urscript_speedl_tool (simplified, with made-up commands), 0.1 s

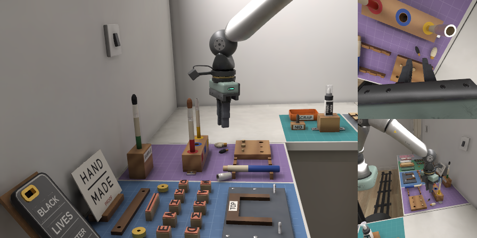R 109 279 1019, -4 100 0, -26 -1 97, 21. Base. Camera 374, -2 25 97, 100 7 0

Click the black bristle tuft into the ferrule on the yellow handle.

speedl(in_tool([0.018, 0.009, 0.092, 0.06, -0.13, -0.86]), a=5)
rq_move(206)
set_base([0.000, 0.000, 0.00])
